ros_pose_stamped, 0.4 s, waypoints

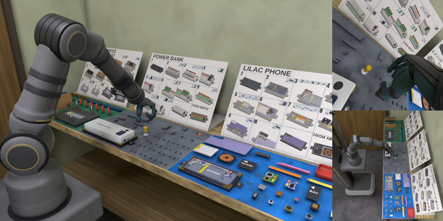R 517 37 78, 0 2 -100, 98 -21 -1, 16, tips 14 19 91, 15 58 92, 5 36 63. Base. Camera -184 -594 494, 74 57 -37, 60 -80 -2
pose: {position: {x: 0.5167, y: 0.0372, z: 0.0779}, orientation: {x: -0.777, y: -0.630, z: -0.005, w: 0.008}}
gripper: {position: 0.0159}
thumb: {thumb_x: 0.0140, thumb_y: 0.0188, thumb_z: 0.0907}
index: {index_x: 0.0145, index_y: 0.0580, index_z: 0.0915}
middle: {middle_x: 0.0051, middle_y: 0.0365, middle_z: 0.0628}
base: {forward: 0.0000, left: 0.0000, turn_left: 0.000}

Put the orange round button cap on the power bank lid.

pose: {position: {x: 0.6094, y: -0.0559, z: 0.0767}, orientation: {x: -0.852, y: -0.524, z: -0.001, w: 0.000}}
gripper: {position: 0.0122}
thumb: {thumb_x: 0.0141, thumb_y: 0.0199, thumb_z: 0.0905}
index: {index_x: 0.0145, index_y: 0.0550, index_z: 0.0915}
middle: {middle_x: 0.0052, middle_y: 0.0365, middle_z: 0.0620}
